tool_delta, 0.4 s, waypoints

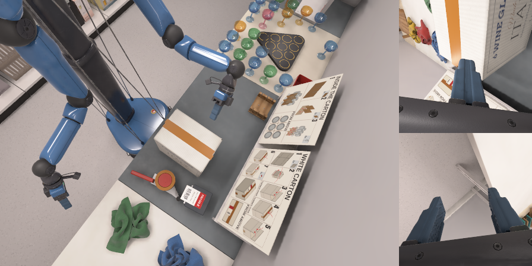R -558 993 -17, 4 82 -57, 58 -48 -66, 62. L 123 787 347, -33 67 -66, 55 71 44, 0. Base. Camera 1105, 7 94 32, 100 -7 0

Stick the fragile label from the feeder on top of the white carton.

R541547498484493451500 L500500500 B500500500
